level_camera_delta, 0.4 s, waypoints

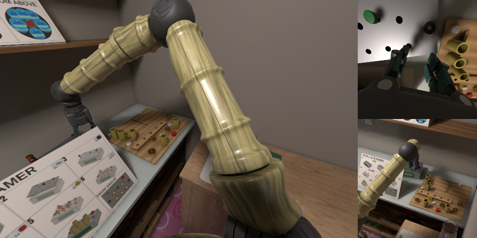R -444 428 483, 0 100 0, 67 0 74, 48. Base. Camera 571, 0 56 83, 100 0 0

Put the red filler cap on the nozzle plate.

R588511547500487500500 B500500500
